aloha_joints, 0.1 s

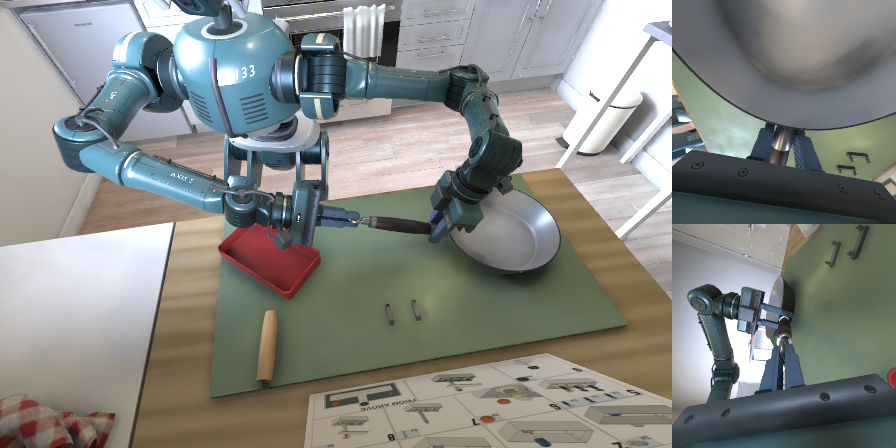R joints 97 -8 -108 78 10 16 -33, 369 314 922, -17 95 -27, 51 -15 -85, 5. L joints 130 98 -119 101 103 -97 106, 342 481 869, 5 -27 -96, 99 16 0, 25. Torso joints 257. Base. Camera 758 354 1415, -60 -11 -79, -13 99 -4
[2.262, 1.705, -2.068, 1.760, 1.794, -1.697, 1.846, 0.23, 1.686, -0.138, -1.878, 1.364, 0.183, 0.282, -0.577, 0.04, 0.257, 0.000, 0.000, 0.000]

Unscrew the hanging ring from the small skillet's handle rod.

[2.263, 1.705, -2.068, 1.760, 1.793, -1.697, 1.847, 0.00, 1.630, -0.119, -1.818, 1.368, -0.044, 0.276, -0.870, 0.02, 0.257, 0.000, 0.000, 0.000]
